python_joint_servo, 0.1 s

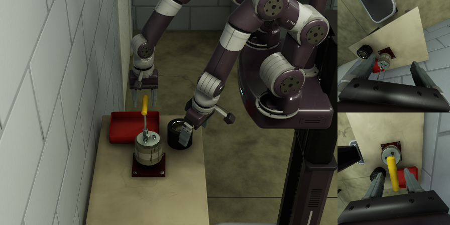R joints -24 43 15 86 0 37 112, 471 -7 285, 0 0 -100, 100 4 0, 54. L joints 16 -19 61 116 44 22 -94, 310 202 327, 18 -21 -96, 61 79 -6, 94. Torso joints 910. Base. Camera 385 1449 1367, 0 -79 -61, -100 0 0
right.servo_j([-0.416, 0.745, 0.256, 1.506, 0.001, 0.637, 1.949])
right.gripper.move(0.054)
left.servo_j([0.278, -0.331, 1.058, 2.017, 0.763, 0.378, -1.637])
left.gripper.move(0.094)
torso.move(0.910)
base.move(0.000, 0.000, 0.000)

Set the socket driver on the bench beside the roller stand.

right.servo_j([-0.417, 0.772, 0.268, 1.495, 0.000, 0.611, 1.960])
right.gripper.move(0.014)
left.servo_j([0.279, -0.332, 1.059, 2.017, 0.764, 0.378, -1.638])
